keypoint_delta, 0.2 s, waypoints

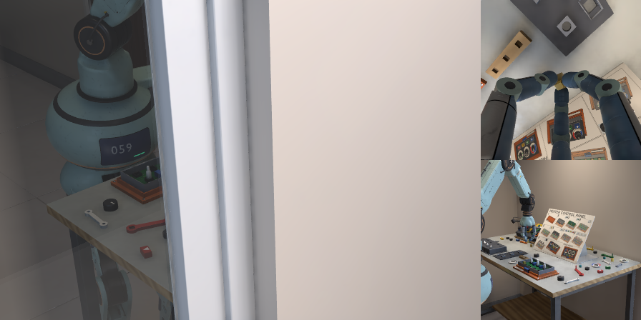R 78 804 1844, 0 100 2, 86 1 -52, 9, tips 0 -13 146, 9 5 146, -11 7 147. Base. Camera 905, -2 44 90, 100 4 0

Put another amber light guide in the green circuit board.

R452497492506500500486500502t500504498i497498499m507494496
